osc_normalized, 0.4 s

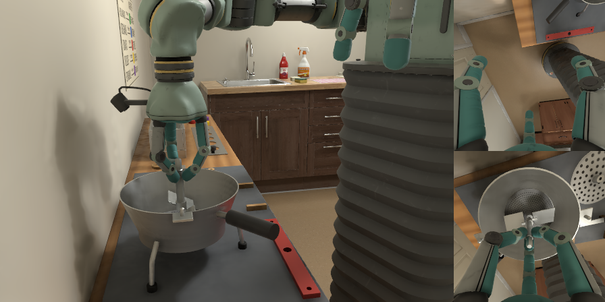R 622 -41 162, 1 -1 -100, -90 -44 0, 8, tips 0 -12 146, 11 6 146, -9 5 146. L 505 266 353, 0 0 -100, 0 -100 0, 142, tips 0 82 147, 71 -41 147, -71 -41 147. Base. Camera 824 493 362, -46 -84 -28, -87 48 -3

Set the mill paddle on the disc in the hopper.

[-0.011, -0.015, 0.000, 0.000, 0.000, 0.000, 1.00, 0.000, 0.000, 0.000, 0.000, 0.000, 0.000, 0.000, 0.000, 0.000, 0.000, 0.000, 0.000, 0.000, 0.000, 0.000, -1.00, 0.000, 0.000, 0.000, 0.000, 0.000, 0.000, 0.000, 0.000, 0.000, 0.000, 0.000, 0.000]
